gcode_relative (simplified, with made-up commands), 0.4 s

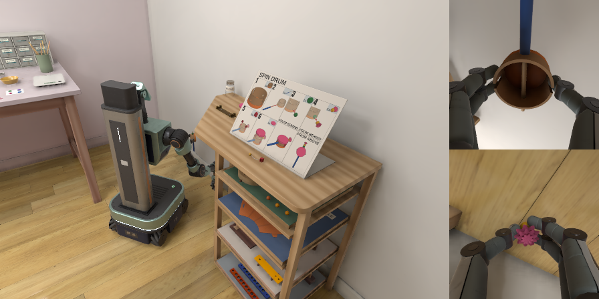R 466 -343 55, 0 0 -100, -3 100 0, 7, tips 0 -12 145, 12 12 146, -12 12 146. L 649 -32 388, 49 -86 10, 86 50 8, 65, tips 0 42 146, 12 -40 147, -12 -41 147. Base. Camera -1233 -987 1544, 81 28 -52, 34 -94 3

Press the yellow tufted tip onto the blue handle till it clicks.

T1 G91 G1 X0.5 Y4.3 Z11.4 A0.0 B0.0 C0.0 S0.0
T2 G91 G1 X0.0 Y0.0 Z0.0 A0.0 B0.0 C0.0 S50.1
